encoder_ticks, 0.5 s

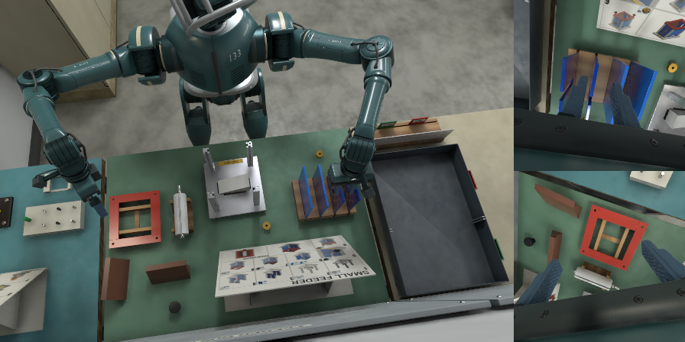R joints 123 61 -102 91 -85 97 -92, 496 -378 278, 24 -8 -97, -84 -51 -16, 110. L joints 126 48 -123 81 -71 81 25, 548 332 222, 18 0 -98, -3 -100 0, 32. Torso joints 405. Base. Camera 827 38 1209, -35 4 -93, 13 99 0
3448,2746,890,3087,1086,3155,1003,110,3484,2596,653,2974,1240,2964,2332,32,405,0,0,2048

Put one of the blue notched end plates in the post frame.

3448,2746,890,3088,1085,3155,1003,110,3481,2600,650,2968,1234,2960,2337,32,405,0,0,2048
